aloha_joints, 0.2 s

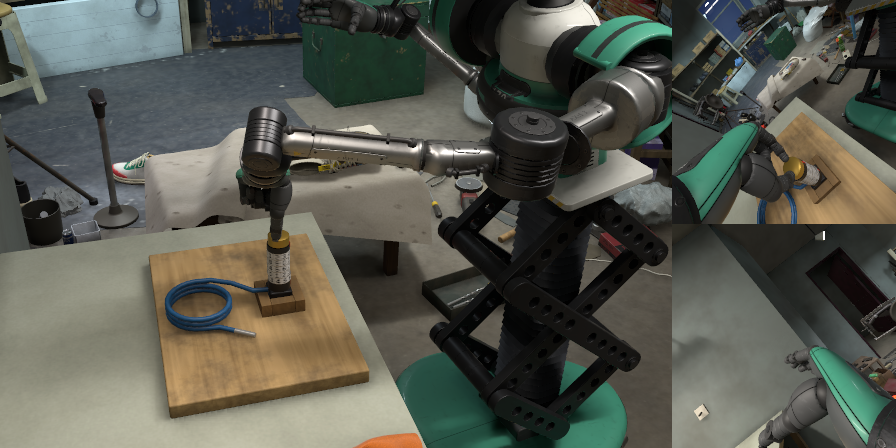R joints -25 -2 78 138 122 -56 13, 267 -433 1093, 77 63 0, 59 -72 35, 96, tips 15 -12 123, 21 106 124, 4 106 125, -13 107 122, -28 104 102. L joints 96 27 -83 56 121 -87 -81, 583 99 960, 2 -1 -100, 33 94 0, 6, tips 14 -32 123, 15 -62 124, 7 -45 63, -10 -43 56, -22 -41 51. Torso joints 223. Base. Camera 921 1067 1583, -35 -78 -52, -91 41 0
[1.683, 0.468, -1.442, 0.975, 2.116, -1.511, -1.407, 0.07, 0.014, -0.032, 0.123, 0.015, -0.062, 0.124, 0.007, -0.045, 0.063, -0.010, -0.043, 0.056, -0.022, -0.041, 0.051, -0.440, -0.030, 1.358, 2.401, 2.136, -0.971, 0.220, 1.00, 0.015, -0.012, 0.123, 0.021, 0.106, 0.124, 0.004, 0.106, 0.125, -0.013, 0.107, 0.122, -0.028, 0.104, 0.102, 0.223, 0.000, 0.000, 0.000]

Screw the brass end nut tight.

[1.682, 0.470, -1.441, 0.978, 2.115, -1.511, -1.405, 0.00, 0.016, -0.044, 0.120, 0.018, -0.049, 0.120, 0.007, -0.045, 0.063, -0.010, -0.043, 0.056, -0.021, -0.041, 0.052, -0.440, -0.030, 1.360, 2.402, 2.137, -0.971, 0.221, 1.00, 0.015, -0.012, 0.123, 0.021, 0.106, 0.124, 0.004, 0.106, 0.125, -0.013, 0.107, 0.122, -0.028, 0.104, 0.102, 0.223, 0.000, 0.000, 0.000]
